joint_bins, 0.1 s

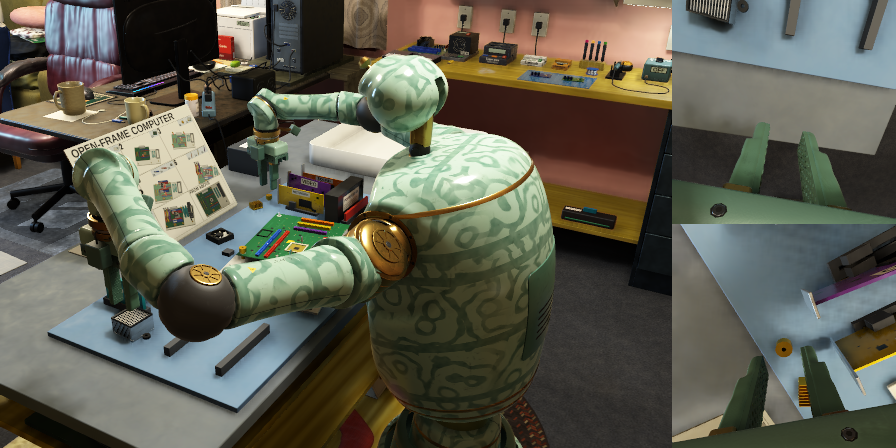R joints 112 31 -108 47 -109 103 -93, 663 -340 882, 0 -1 -100, -97 26 0, 30. L joints 147 75 -115 107 -121 129 -109, 437 416 1001, -1 0 -100, -100 6 1, 26. Torso joints 197. Base. Camera -293 1085 1595, 42 -80 -44, -88 -47 2

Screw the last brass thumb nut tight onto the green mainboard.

127 128 128 128 128 127 128 70 128 128 128 128 128 128 128 61 128 128 128 128
